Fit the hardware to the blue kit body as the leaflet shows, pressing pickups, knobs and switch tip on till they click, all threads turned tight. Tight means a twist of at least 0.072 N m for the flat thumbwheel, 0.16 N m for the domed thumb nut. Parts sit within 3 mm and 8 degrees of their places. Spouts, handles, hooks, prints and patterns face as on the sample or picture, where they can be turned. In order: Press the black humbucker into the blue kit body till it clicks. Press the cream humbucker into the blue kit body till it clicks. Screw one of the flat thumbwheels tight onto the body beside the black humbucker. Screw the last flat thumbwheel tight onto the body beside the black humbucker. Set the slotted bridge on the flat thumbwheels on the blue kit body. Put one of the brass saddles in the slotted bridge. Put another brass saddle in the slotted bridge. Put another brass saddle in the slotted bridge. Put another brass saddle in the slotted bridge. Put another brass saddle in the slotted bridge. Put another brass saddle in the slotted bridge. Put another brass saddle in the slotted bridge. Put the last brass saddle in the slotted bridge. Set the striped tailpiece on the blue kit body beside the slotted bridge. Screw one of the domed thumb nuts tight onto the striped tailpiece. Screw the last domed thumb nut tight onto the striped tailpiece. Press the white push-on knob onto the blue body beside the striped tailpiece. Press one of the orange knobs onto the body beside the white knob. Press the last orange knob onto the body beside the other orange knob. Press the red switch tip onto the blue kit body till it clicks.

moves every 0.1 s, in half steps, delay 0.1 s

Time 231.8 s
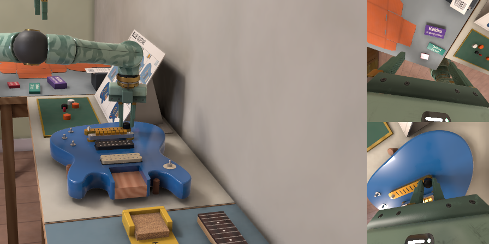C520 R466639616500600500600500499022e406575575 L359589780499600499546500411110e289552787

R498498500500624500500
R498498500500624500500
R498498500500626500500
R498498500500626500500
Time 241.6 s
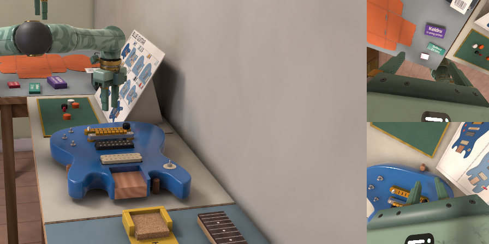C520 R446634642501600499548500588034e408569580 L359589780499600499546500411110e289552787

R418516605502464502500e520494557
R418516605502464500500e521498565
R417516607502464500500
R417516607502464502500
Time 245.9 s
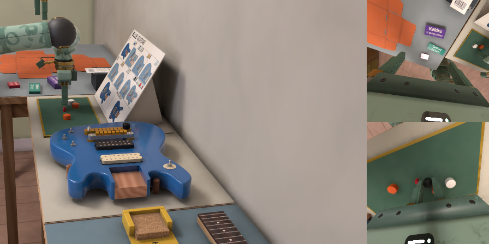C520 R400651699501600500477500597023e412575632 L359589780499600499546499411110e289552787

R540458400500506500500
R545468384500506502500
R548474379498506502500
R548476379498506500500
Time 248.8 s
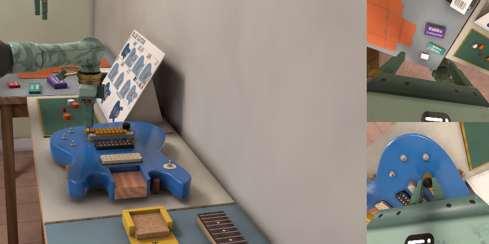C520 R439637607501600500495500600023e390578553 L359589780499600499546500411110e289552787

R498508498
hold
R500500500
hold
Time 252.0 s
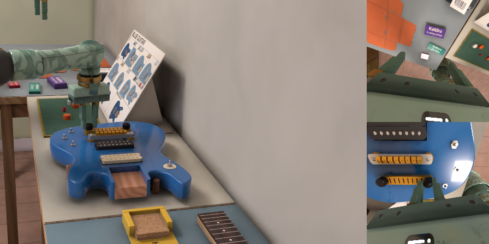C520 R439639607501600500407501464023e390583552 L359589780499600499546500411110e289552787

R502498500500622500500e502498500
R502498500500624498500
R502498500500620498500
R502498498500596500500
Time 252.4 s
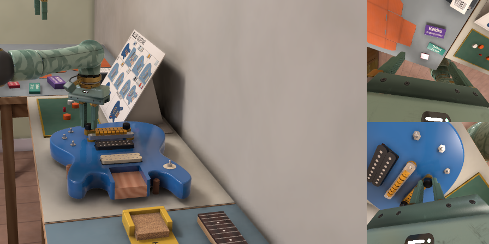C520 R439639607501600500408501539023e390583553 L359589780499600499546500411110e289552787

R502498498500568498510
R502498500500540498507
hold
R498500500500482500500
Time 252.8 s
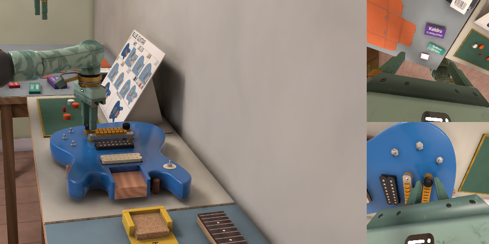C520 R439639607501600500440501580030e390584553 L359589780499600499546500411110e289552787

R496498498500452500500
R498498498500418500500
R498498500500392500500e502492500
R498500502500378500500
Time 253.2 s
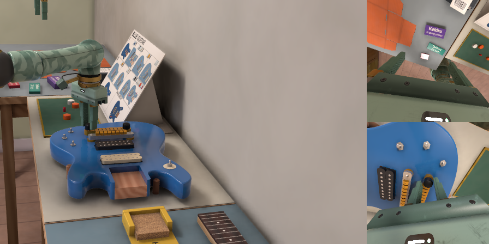C520 R439639607501600500419501559030e390584552 L359589780499600499546500411110e289552787

R500498502500374500500
R498500500498374502500
R498498500498374500500
R498498500500374500500
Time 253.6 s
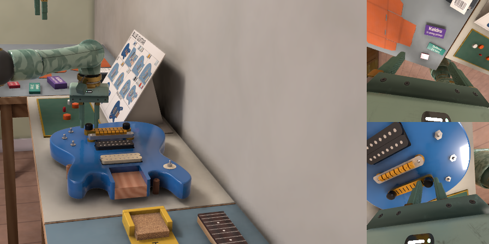C520 R439639607501600500407500464030e390583553 L359589780499600499546500411110e289552787

R498498500500374500500e500492498
R498500500500376500500
R500498500500374500500
R500500498500374500500
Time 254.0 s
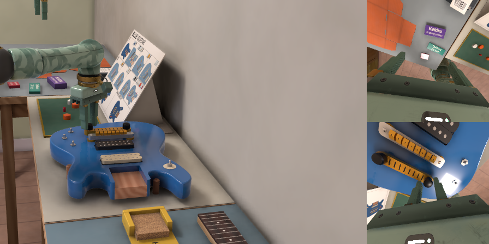C520 R439638607501600500460500409030e390582553 L359589780499600499546500411110e289552787

R500500498500374500500
R498500498500376500500
R498498500500376500500
R498498500500374500500e502492500
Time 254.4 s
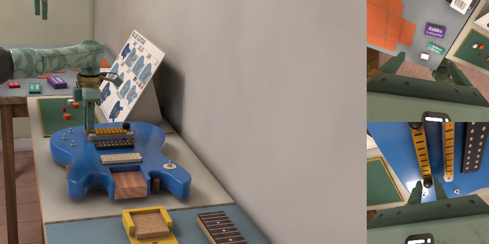C520 R439639607501600500546500411030e390582552 L359589780499600499546500411110e289552787

R500498500500374500500
R500498500500374500500
R498500498500376502500
R500500498500376502500
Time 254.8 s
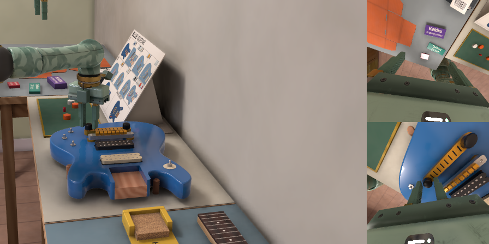C520 R439638607501600500598499481030e390581552 L359589780499600499546500411110e289552787

R500500500500374500500
R498500500500374500500e500492500 Le500502500
R498498500500374500500
R502498500500376500500
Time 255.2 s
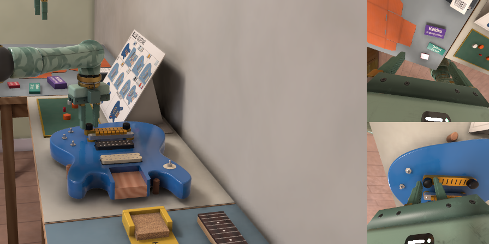C520 R439639607501600500569500573030e390580553 L359589780499600499546500411110e289552788

R500500500500380500500
R498500500500404500500
R498498500500432500488
R500498500500460500500
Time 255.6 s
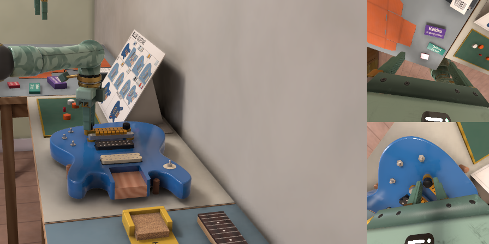C520 R439639607501600500505500600030e390580553 L359589780499600499546500411110e289552787

R500498500500480500500
hold
R500498500500498500493
R500498500500500500504
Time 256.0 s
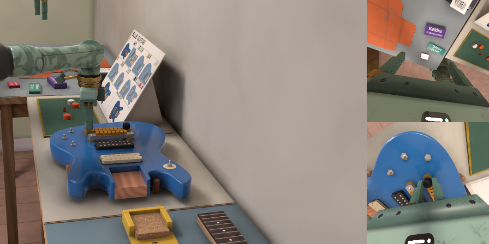C520 R439639607501600500485500599023e390580553 L359589780499600499546500411110e289552787

hold
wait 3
R500498500500524500500
R500498500500552500500
R500498500500584500500e504496500
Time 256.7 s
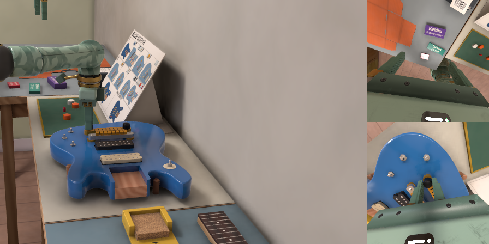C520 R439639607501600500497500600023e390580553 L359589780499600499546500411110e289552787

R500498500500608500500
R500498500500622500500
R500498500500626500500
R498498500500626500500
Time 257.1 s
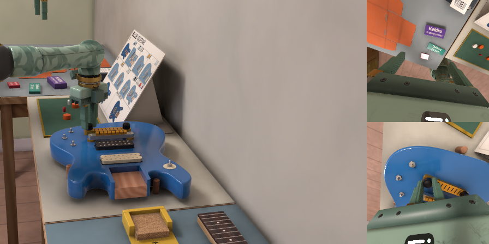C520 R439639607501600500575500566023e390581553 L359589780499600499546500411110e289552787

R498498500500624500500
R498498500500624500500
R500498500500626500500e502496498
R500498502500626500500
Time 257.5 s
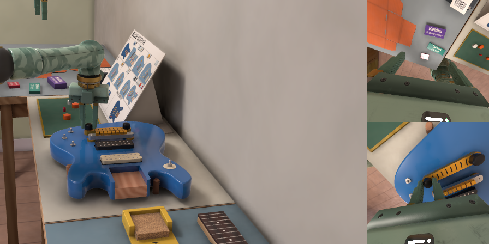C520 R439639607501600500599499483023e390581553 L359589780499600499546500411110e289552787

R500498502500626500500
R500498502500626500500
R498498500500626500500
R500498500500624500500
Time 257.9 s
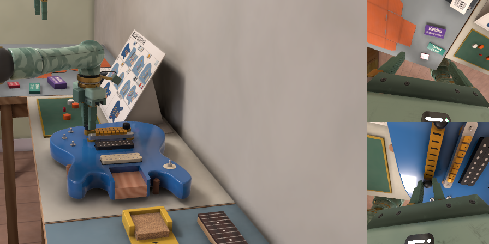C520 R439639607501600500557500418023e390582553 L359589780499600499546500411110e289552787

R500498502500624500500
R500498502500626500500
R500498502500626500500e500498498
R500498502500626498500
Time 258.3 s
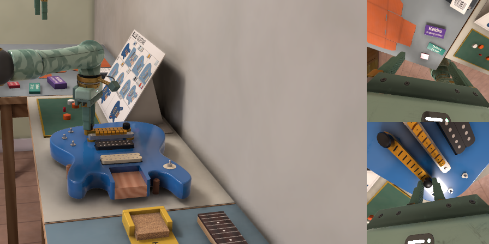C520 R439639607500600500461501408023e390583552 L359589780499600499546500411110e289552787

R500498500498624500500
R500498500500624500500
R500498500500626500500
R500498500500626500500
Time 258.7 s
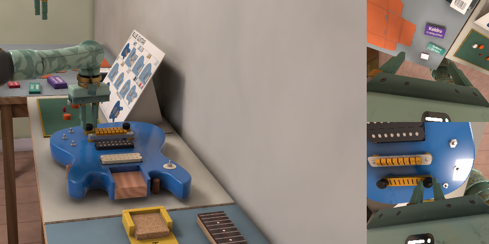C520 R439639607501600500408501462023e390583552 L359589780499600499546500411110e289552787

R500498500500626498500
R500498500500626500500e502496500
R500496500500620500500
R500496500500596498500
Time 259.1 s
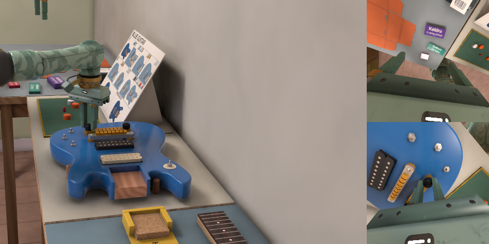C520 R439639607501600500412500548023e390584552 L359589780499600499546500411110e289552787

R500496500500568500510
R500496500500540500507
hold
R500500500500484498500
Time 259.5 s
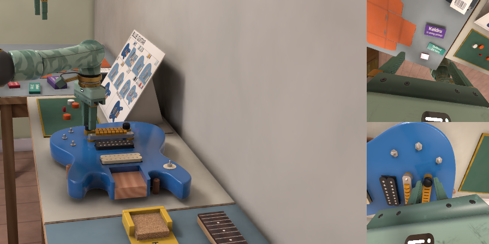C520 R439639607501600500441500581030e390584553 L359589780499600499546500411110e289552787

R500500500500452500500
R498500500500418500500
R498500500500392500500
R498500500500378500500
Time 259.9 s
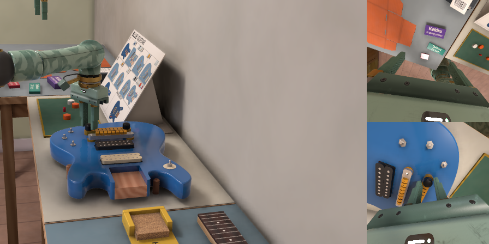C520 R439639607501600500413501550030e390584553 L359589780499600499546500411110e289552787

R498498500498374500500e502492500
R500498500500374500500
R500498500500374500500
R498500500500376500500
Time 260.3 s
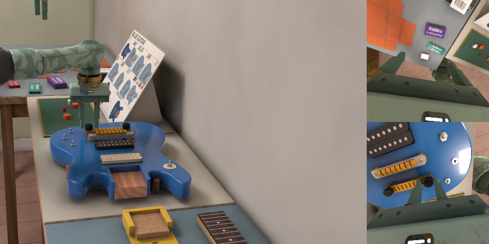C520 R439639607501600500411501454030e390583553 L359589780499600499546500411110e289552787

R498500500500376500500
R498500500500374500500
R498498500500374500500e500494498
R498498500500374500500
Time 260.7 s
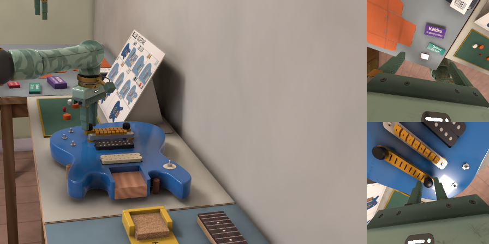C520 R439639607501600500481500402030e390583553 L359589780499600499546500411110e289552788

R500498498500376500500
R500500498500376500500
R500500498500374500500
R498498500500374500500e502492498
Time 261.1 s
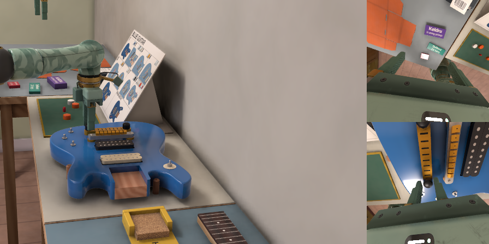C520 R439639607501600500555500417030e390582553 L359589780499600499546500411110e289552787

R498498500500376500500
R500498500500376500500
R500500498500374500500
R500500500500374500500
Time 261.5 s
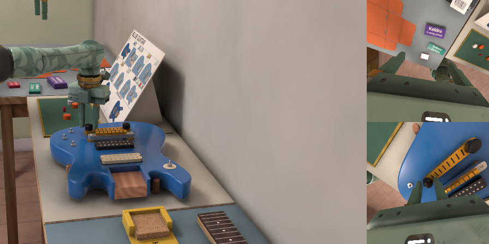C520 R439639607501600500600499491030e390581553 L359589780499600499546500411110e289552787

R498500500500376502500
R498498500500376502500e504490500
R500498500500374500500
R500498500500374500500
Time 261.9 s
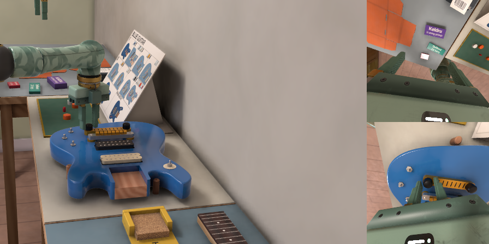C520 R439639607501600500569500572030e390581553 L359589780499600499546500411110e289552787

R498500500500380500500
R500500500500404500500
R500498500500432500488
R500498500500460500500
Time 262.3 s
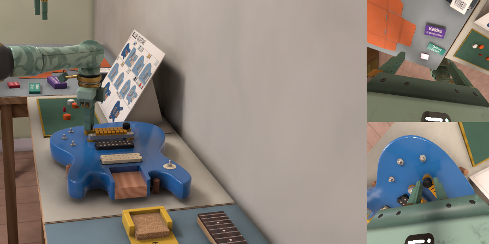C520 R439639607501600500500500600029e390580553 L359589780499600499546500411110e289552788

R500498500500480500500
hold
R498498500500498500493
R500498500500500500504
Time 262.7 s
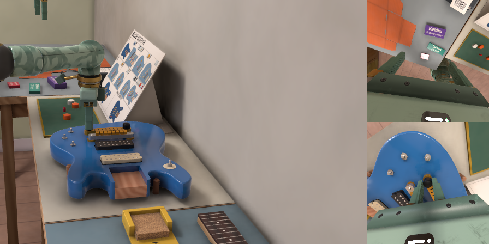C520 R439639607501600500486500599023e390580553 L359589780499600499546500411110e289552787

hold
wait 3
R500498500500524500500
R500498500500552500500
R498500500500584500500
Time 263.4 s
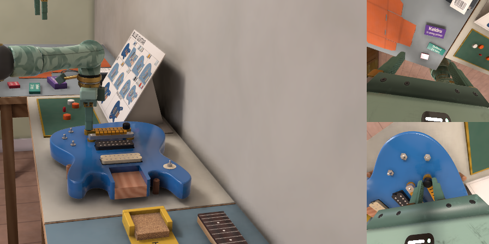C520 R439639607501600500492500600023e390580553 L359589780499600499546500411110e289552787

R498500500500608500500e502496498
R498500500500622500500
R498498500500626500500
R498498500500626500500
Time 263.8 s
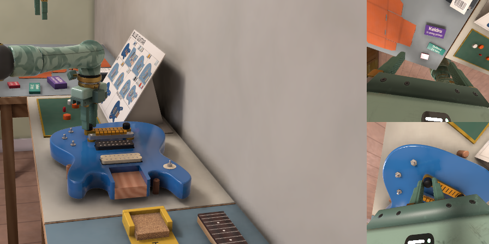C520 R439639607501600500559500581023e390580553 L359589780499600499546500411110e289552787

R498498500500626500500
R498498502500626500500
R498498502500624500500
R500498502500624500500
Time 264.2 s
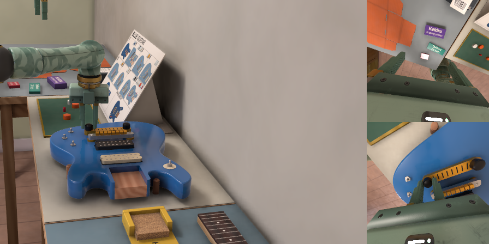C520 R439639607500600500600500504023e390581553 L359589780499600499546500411110e289552787

R500498502500626500500e502498498
R500498502500626498500
R500498502500626498500
R500498502500624500500
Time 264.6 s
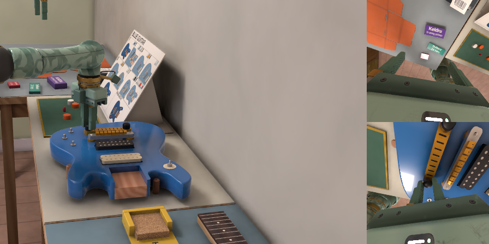C520 R439639607500600500566500425023e390582553 L359589780499600499546500411110e289552787

R500498502500624500500
R500498502498626500500
R500498502498626500500
R500498500498626498500e500496498
